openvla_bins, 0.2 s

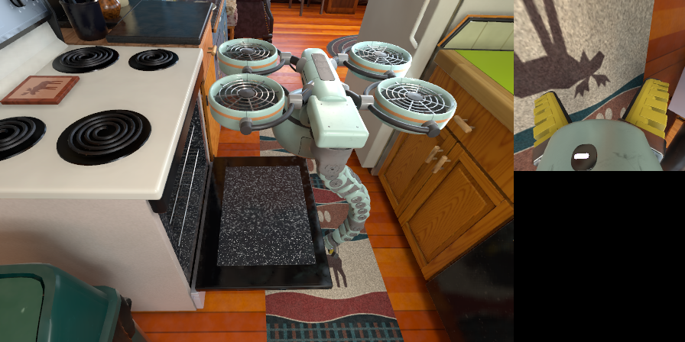R 320 397 1330, -51 59 62, -86 -34 -38, 87. Camera 1365, 3 -69 -73

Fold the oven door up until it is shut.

113 131 131 128 128 128 254
